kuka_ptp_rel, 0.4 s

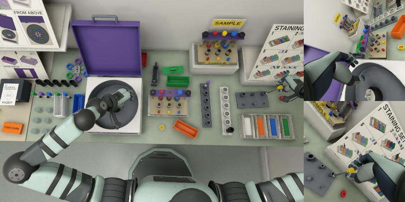R joints 142 65 31 75 46 -17 -76, 542 -510 158, 0 0 -100, 100 1 0, 13, tips 14 25 105, 20 49 106, 5 50 106, -8 36 48. L joints 151 62 51 127 52 -15 -58, 427 200 214, -1 -1 -100, -78 62 0, 36, tips 12 -15 104, 20 -63 106, 5 -64 106, -8 -34 55. Torso joints 666. Base. Camera 228 81 1036, 25 1 -97, 4 -100 0

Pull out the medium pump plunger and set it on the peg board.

R: PTP_REL {A1 0.17, A2 -0.03, A3 0.06, A4 0.42, A5 0.14, A6 0.26, A7 0.29}
R: GRIP(0.0)
L: GRIP(35.7)
